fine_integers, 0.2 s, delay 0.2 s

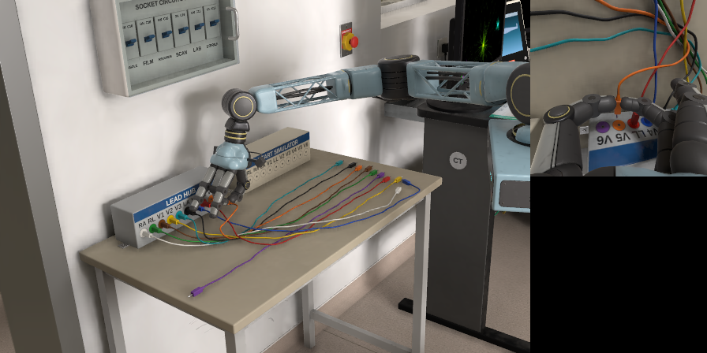R 847 -71 34, 13 22 -97, 33 91 25, 5, tips 0 -16 157, 30 95 177, 0 12 159, -30 106 172. Base. Camera 260 1490 799, 27 -88 -38, -96 -27 -6
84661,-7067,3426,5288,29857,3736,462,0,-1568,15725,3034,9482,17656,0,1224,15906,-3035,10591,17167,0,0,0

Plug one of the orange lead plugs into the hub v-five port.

85056,-7200,3407,5214,29830,3704,0,0,-202,14924,3034,9472,17664,0,-808,14654,-3034,10869,16979,-3,0,-2
